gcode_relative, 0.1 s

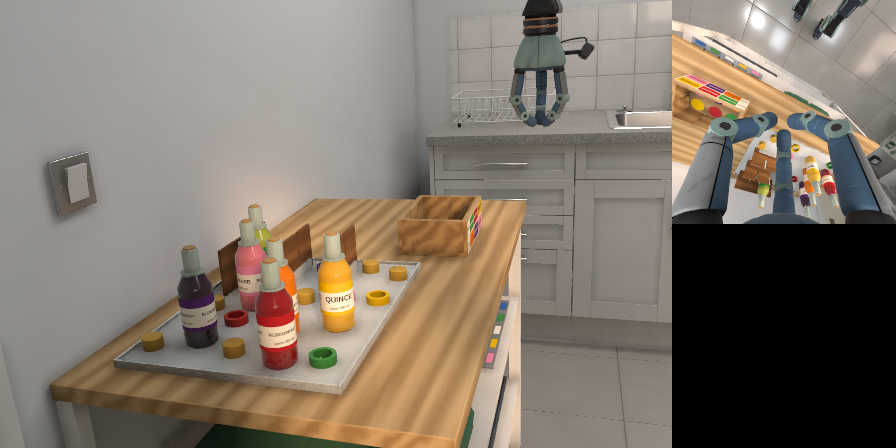R 389 -41 297, 0 0 -100, 0 100 0, 13, tips 0 -17 145, 12 7 144, -12 6 144. Base. Camera 304 1219 478, 35 -89 -28, -93 -35 -8

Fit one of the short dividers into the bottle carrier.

G91 G1 X0.0 Y0.0 Z0.0 A0.0 B0.0 C0.0 S20.3
M100 (thumb) 0.0 -8.0 4.1
M100 (index) 11.1 6.1 6.1
M100 (middle) -11.1 6.1 6.1
M100 (base) 7.2 8.0 0.1
